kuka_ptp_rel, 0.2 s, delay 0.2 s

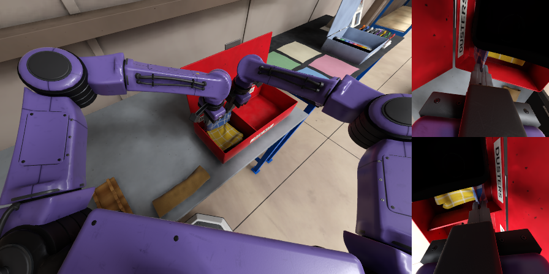R joints 106 17 70 73 -43 -80 -63, 591 -17 135, 8 22 -97, 67 71 22, 4. L joints 116 21 65 98 -52 -92 55, 509 61 136, 17 13 -98, -68 -70 -22, 4. Torso joints 747. Base. Head 9 56. Camera 120 10 601, 55 8 -83, 15 -99 0

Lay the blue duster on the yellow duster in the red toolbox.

R: PTP_REL {A1 0.00, A2 1.17, A3 -0.76, A4 1.97, A5 -0.82, A6 0.87, A7 0.33}
R: GRIP(0.0)
L: PTP_REL {A1 -0.65, A2 -0.60, A3 -0.16, A4 0.64, A5 -0.76, A6 1.33, A7 0.35}
L: GRIP(0.0)
